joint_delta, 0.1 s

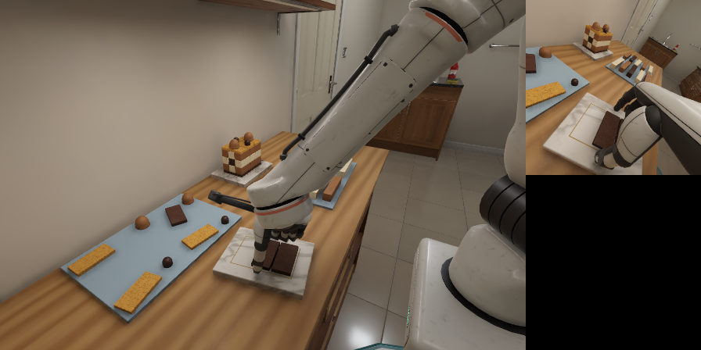R joints -31 15 128 -68 65 131, 506 90 49, 18 1 -98, 22 -98 3, 70, tips 22 4 176, 21 129 178, 9 62 97, -14 58 86, -31 56 78. Torso joints 537. Base. Camera 261 506 509, 46 -75 -47, -85 -52 -1

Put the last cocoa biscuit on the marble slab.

R507483486503516454501t499499500i500500500m500500507r500501505l501498503 B500500500
